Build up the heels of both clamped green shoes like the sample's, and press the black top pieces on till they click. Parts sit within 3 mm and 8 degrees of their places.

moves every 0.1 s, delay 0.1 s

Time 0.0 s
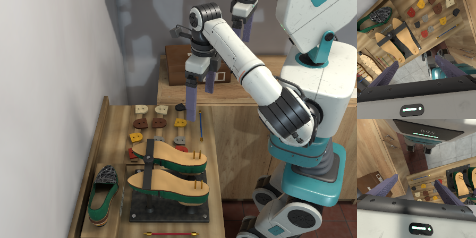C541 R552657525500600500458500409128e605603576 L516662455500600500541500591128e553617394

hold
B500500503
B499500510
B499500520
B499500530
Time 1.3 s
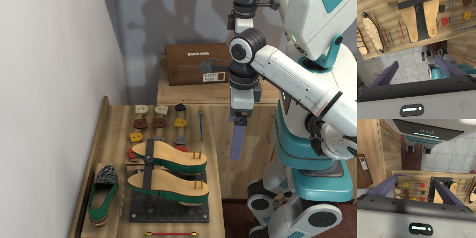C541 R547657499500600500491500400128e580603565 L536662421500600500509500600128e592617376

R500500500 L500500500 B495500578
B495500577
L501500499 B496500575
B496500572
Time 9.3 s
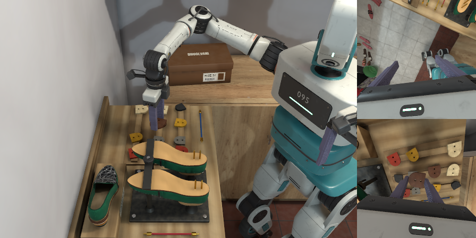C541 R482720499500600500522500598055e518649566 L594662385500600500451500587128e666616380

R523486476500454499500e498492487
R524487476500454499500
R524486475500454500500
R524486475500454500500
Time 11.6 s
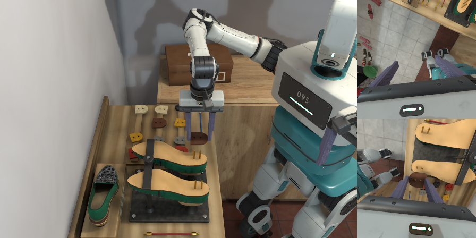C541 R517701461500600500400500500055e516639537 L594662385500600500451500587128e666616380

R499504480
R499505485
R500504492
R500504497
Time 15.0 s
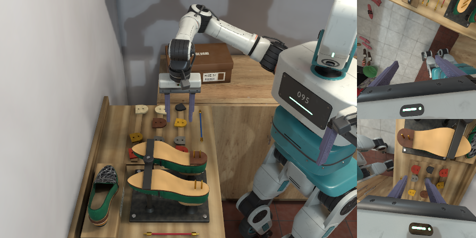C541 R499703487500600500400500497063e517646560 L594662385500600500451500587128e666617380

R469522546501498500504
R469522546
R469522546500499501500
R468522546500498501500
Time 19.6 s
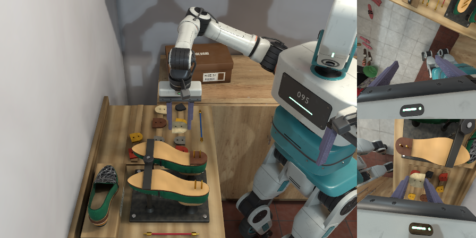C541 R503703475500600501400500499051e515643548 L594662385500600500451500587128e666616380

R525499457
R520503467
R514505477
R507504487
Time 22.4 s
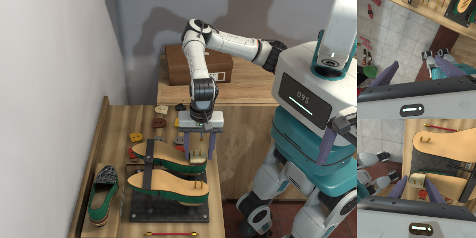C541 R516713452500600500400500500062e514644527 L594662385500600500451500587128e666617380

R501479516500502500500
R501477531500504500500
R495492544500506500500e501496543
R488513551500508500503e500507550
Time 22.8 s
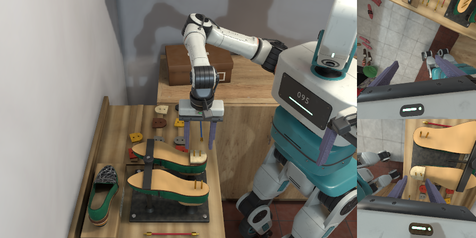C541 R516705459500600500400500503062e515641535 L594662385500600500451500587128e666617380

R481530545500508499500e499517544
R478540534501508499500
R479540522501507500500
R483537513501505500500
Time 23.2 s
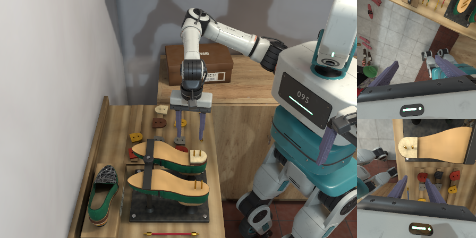C541 R509716479500600500401500515062e515647554 L594662385500600500451500587128e666616380

R489529506
R493521502
R496512500
R499505500
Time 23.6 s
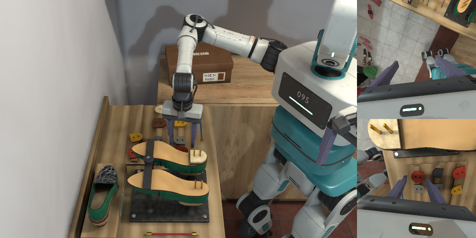C541 R503730482500600501402500520065e513654556 L594662385500600500451500587128e666616380

R500501500
hold
hold
R500503500
R500507501
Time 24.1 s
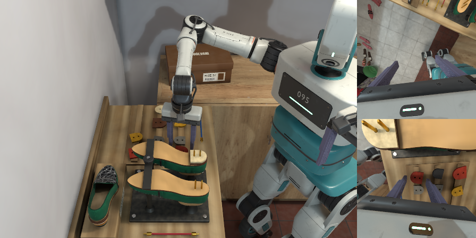C541 R503731482500600501402500520065e513654556 L594662385500600500451500587128e666616380

R501512501
R500515500
R500513500
R500510500499500500474
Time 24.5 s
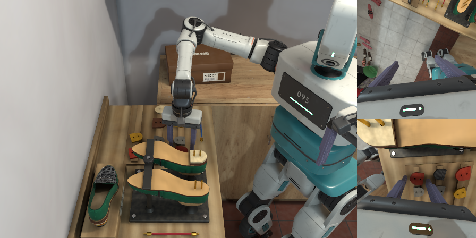C541 R503736483500600501402500520065e513656556 L594662385500600500451500587128e666616380

R500506500
R500503500
hold
hold
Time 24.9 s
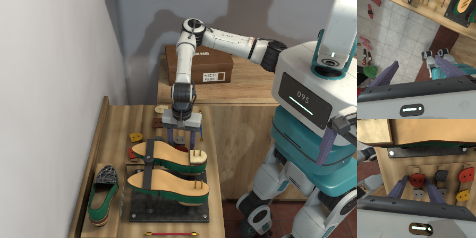C541 R503739483500600500402500520064e513658556 L594662385500600500451500587128e666616380

hold
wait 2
R500495500
R501488499
R504473495500498500500e502486495
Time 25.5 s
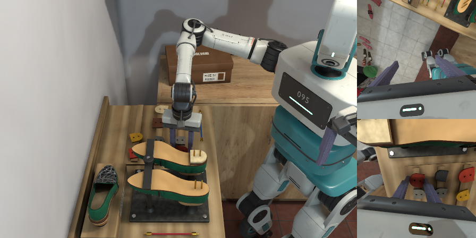C541 R503738483500600500402500520048e513657556 L594662385500600500451500587128e666616380

R507459489501496500500e503478491
R511450483501494500500
R514448478500493500500
R516450472500492500500
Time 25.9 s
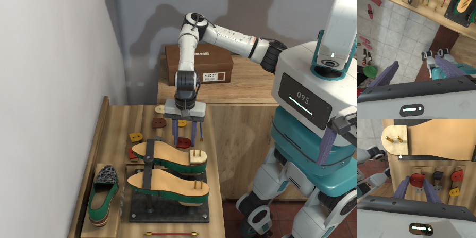C541 R506722478500600500401500514048e514649553 L594662385500600500451500587128e666617380

R516455467500492500500
R515467462500493500500
R512481460500495500500e505486460
R508497467
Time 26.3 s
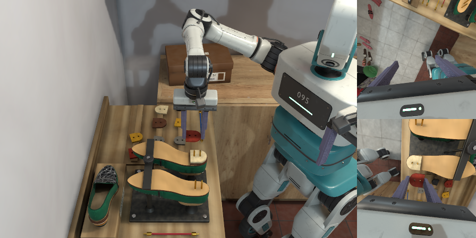C541 R513702464500600500400500502048e515641538 L594662385500600500451500587128e666617380

R505507478
R502508488499500500500
R501505494
hold
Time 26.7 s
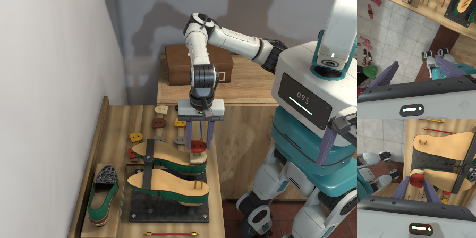C541 R516703453500600500400500500048e516639528 L594662385500600500451500587128e666617380

hold
hold
R499501501
R499503501
R500505500
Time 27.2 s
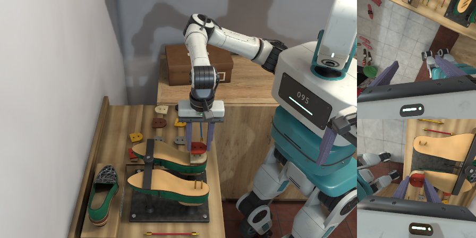C541 R516703452500600500400500500048e516640528 L594662385500600500451500587128e666617380

R500506500
R500508500
R500511500
R500512500
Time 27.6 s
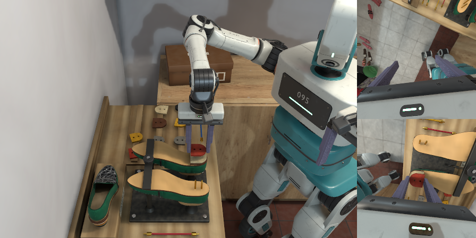C541 R516706452500600500400500500048e516641528 L594662385500600500451500587128e666617380

R500512500500500500511
R500508500
R500504500
R500502500
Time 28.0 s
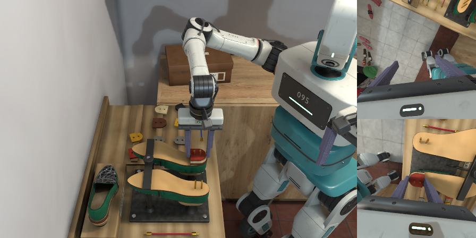C541 R516711452500600500400500500059e515643528 L594662385500600500451500587128e666617380

hold
hold
hold
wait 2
R500494500
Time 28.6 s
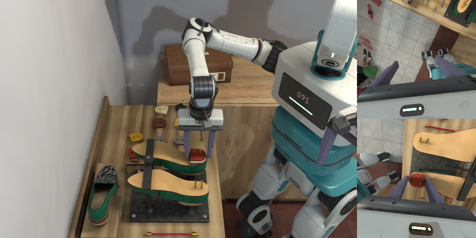C541 R516711452500600500400500500059e515643528 L594662385500600500451500587128e666617380

R500488503
R498479515500498500500
R494473530500496500500
R484480542500495500500
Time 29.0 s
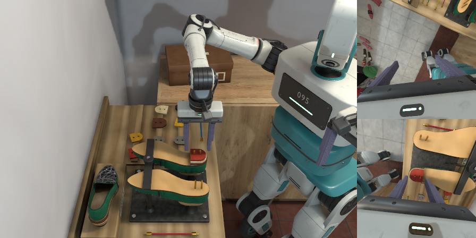C541 R515704457500600500400500498059e515641531 L594662385500600500451500587128e666617380

R474493547500494500500e501503543
R466505544501493500500
R461513539501492500500
R458519534501492500500
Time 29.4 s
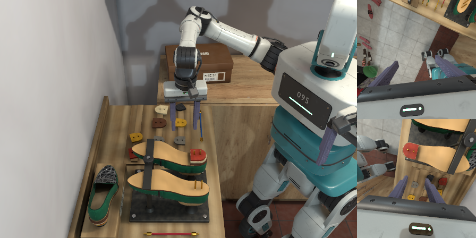C541 R502703476500600500401499488059e515643549 L594662385500600500451500587128e666617380

R456524530501492500503
R455526526500492500500
R454527523500492500500
R455527521500492501500e497510500
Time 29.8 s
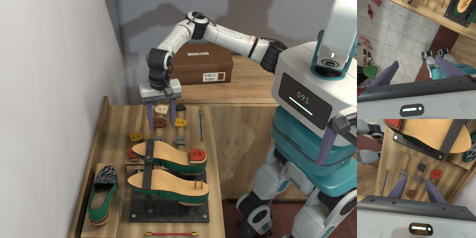C541 R483713489501600500403501476062e514651557 L594662385500600500451500587128e666617380

R457527520500493501500e497510498
R463525518500495501500
R470523515500497501500
R479519511
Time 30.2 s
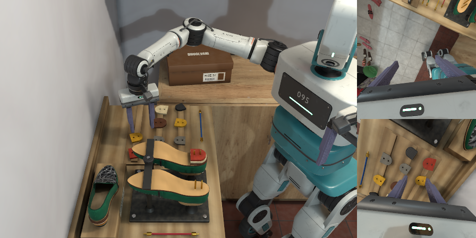C541 R467724497501600500405501468062e513657556 L594662385500600500451500587128e666617380

R488514507
R494508503
R498504500
R500502499
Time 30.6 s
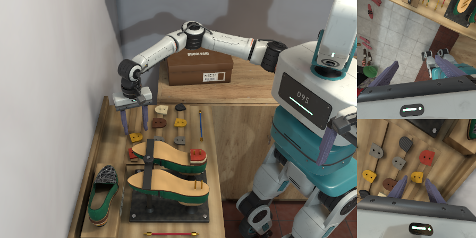C541 R460730501500600500406500467062e512660555 L594662385500600500451500587128e666617380

hold
hold
R500503500
R500507500
R500512500
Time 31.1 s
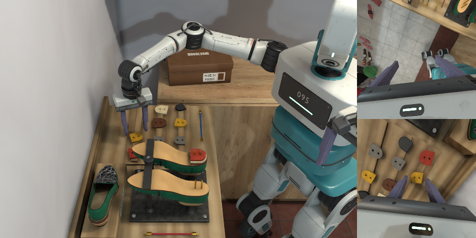C541 R460731501500600500406500467062e512660555 L594662385500600500451500587128e666617380

R500514500
R500513500
R500511500500499500474
R500506500
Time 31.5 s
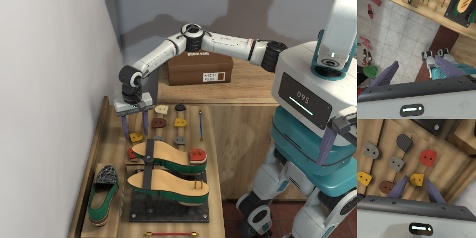C541 R460737501500600500406500467062e512663555 L594662385500600500451500587128e666617380

R500503500
hold
hold
hold
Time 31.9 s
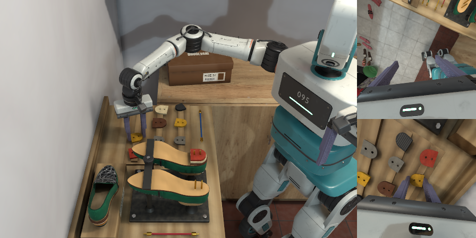C541 R460738501500600500406500466045e512663555 L594662385500600500451500587128e666617380

hold
R500496499
R503489498500501500500
R514477492500502500500
R526467485500504500500
R536463479500506500500
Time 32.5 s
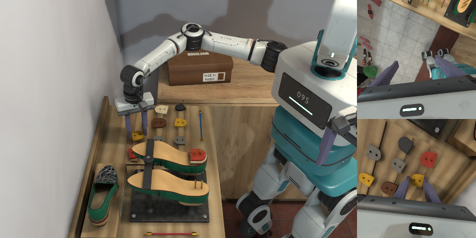C541 R463733499500600500405500467045e512661556 L594662385500600500451500587128e666617380

R543464476501507499500e504480500
R546466473500508499500e503479495
R547468471500509499500
R547470469500510499500
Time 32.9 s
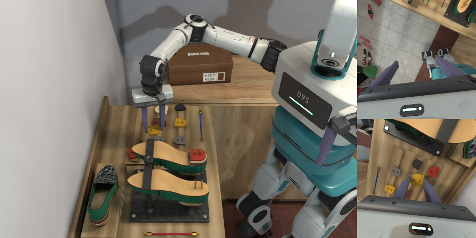C541 R481717489499600500403499478045e514653557 L594662385500600500451500587128e666616380

R546472467500510499500
R544475463500509499500
R541480459500508499500e503479466
R534488456500507500500e503484461
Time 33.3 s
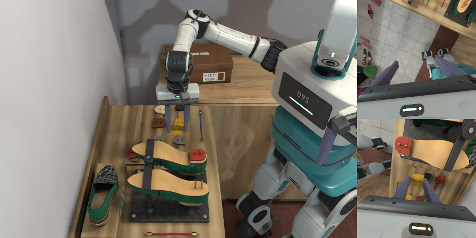C541 R499706476499600500400499491045e514645548 L594662385500600500451500587128e666616380

R526495457499505500500e503491461
R518502465499503499500
R511505476
R506504486
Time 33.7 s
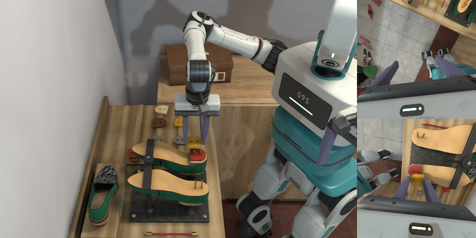C541 R514702456500600501400500500045e516640531 L594662385500600500451500587128e666617380

R503502494
R501501498
hold
hold
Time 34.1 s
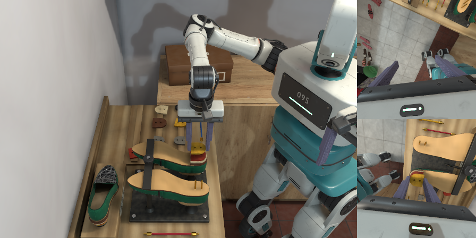C541 R516703452500600500400500500045e516640527 L594662385500600500451500587128e666617380

hold
R500502501
R500503501500499500500
R499504501
R499505501
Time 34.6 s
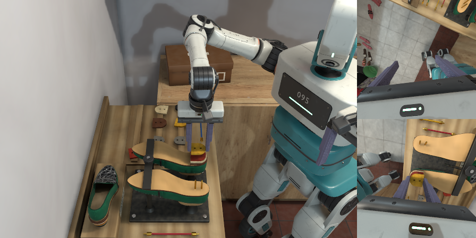C541 R516704452500600500400500499045e516640527 L594662385500600500451500587128e666617380

R500507500
R500508500
R500509500
R500508500500500500511
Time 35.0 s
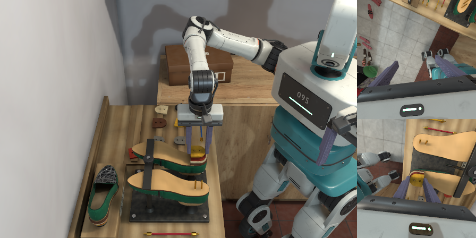C541 R516707453500600500400500500045e515642528 L594662385500600500451500587128e666617380

R500506500
R500503500
hold
hold
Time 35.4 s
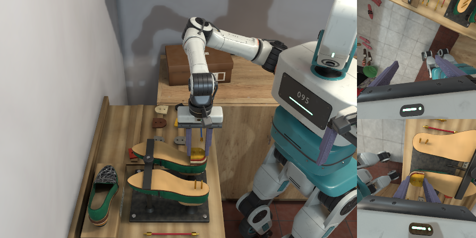C541 R515709453500600500400500500045e515643528 L594662385500600500451500587128e666617380

hold
hold
R500500500
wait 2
R500494501
R501489503500503500500
R503486514500517500500
